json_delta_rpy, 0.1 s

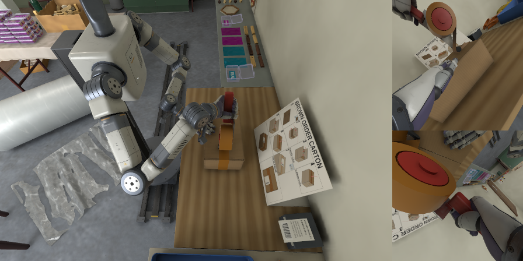R 575 -222 1139, 99 10 -11, -14 83 -53, 0, tips 44 72 94, 19 31 79, 6 29 77, -8 25 75, -18 28 79. L 385 -145 870, 34 -17 -93, -83 42 -38, 28, tips 56 -104 74, 27 -143 98, 4 -150 107, -18 -145 98, -40 -123 85. Base. Camera 428 -713 1719, -5 56 -82, 100 2 -5

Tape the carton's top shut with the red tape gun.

{"left": {"position": {"x": 0.0, "y": 0.1, "z": -5.6}}}
